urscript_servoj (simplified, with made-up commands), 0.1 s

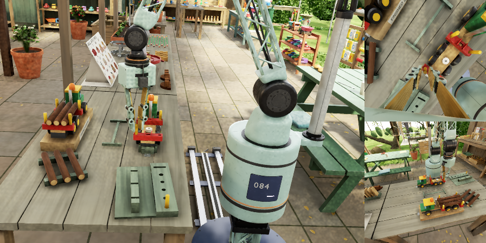R joints 90 22 133 0 25 56, 30 -518 120, 0 1 -100, -55 84 1, 23. Torso joints 34. Base. Camera 1236 -369 667, -92 2 -40, -1 100 7
servoj([1.5725, 0.3847, 2.3287, 0.0060, 0.4410, 0.9844])
rq_move(221)
set_torso([0.034])
set_base([0.000, 0.000, 0.0000])

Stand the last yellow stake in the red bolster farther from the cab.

servoj([1.5677, 0.3523, 2.3160, 0.0055, 0.4856, 0.9898])
